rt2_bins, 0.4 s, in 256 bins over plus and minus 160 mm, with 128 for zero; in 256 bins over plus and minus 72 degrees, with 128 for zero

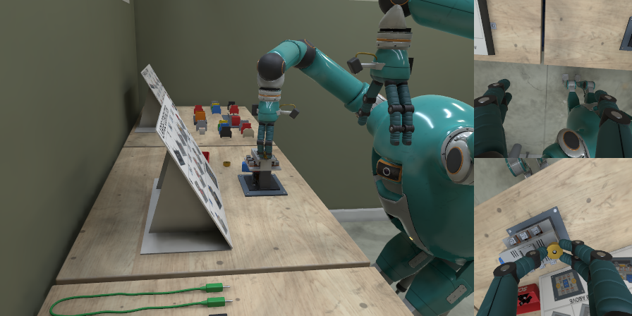R 519 -13 123, 0 -1 -100, 37 93 -1, 16, tips 0 -16 145, 12 17 146, -12 17 146. L 374 315 274, 0 0 -100, 0 -100 0, 126, tips 0 75 145, 12 -74 147, -12 -74 147. Base. Camera 761 980 443, -15 -94 -32, -99 15 3

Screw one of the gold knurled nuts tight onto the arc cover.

0 127 129 128 128 128 44 253 128 128 128 128 128 128 128 128 128 128 128 128 128 128 128 0 128 128 128 128 128 128 128 128 128 128 128 128
